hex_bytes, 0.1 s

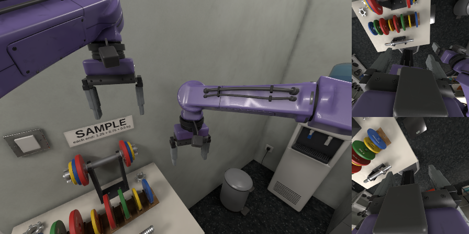R 45 329 343, 0 100 0, 97 0 24, 94. L -142 146 317, 0 100 0, 97 0 24, 94. Base. Head -14 27. Camera 1482, 0 46 89, 100 0 0

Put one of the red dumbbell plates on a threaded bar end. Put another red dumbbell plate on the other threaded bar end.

8008008008008008000008008008008008008000007FE80089F800800
